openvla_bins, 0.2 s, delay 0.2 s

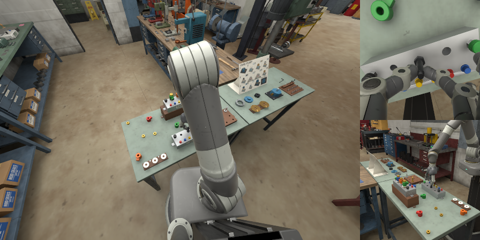R 63 57 893, 4 59 81, 99 -11 3, 6, tips 0 -15 175, 30 96 176, 0 14 177, -30 95 176. Base. Camera 866, 0 -59 -81

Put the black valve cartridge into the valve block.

128 128 128 128 181 201 0 128 128 128 128 128 128 128 128 128 128 128 128 128 128 128
